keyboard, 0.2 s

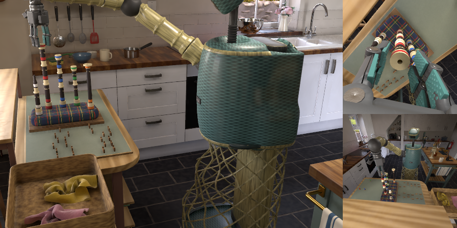R -618 328 1765, 1 100 0, 65 0 76, 45. Base. Camera 741, 0 36 93, 100 -1 0

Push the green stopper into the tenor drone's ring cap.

> d1 r18 w3 x6
